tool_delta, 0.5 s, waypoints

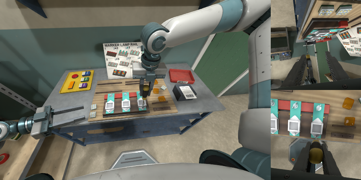R 50 361 294, -2 100 0, 100 2 6, 29. L -271 419 215, 86 26 43, -45 0 90, 54. Base. Camera 574, 0 75 66, 100 0 0

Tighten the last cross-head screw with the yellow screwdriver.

R500500497500501515492 L500501500500499501500 B500500500
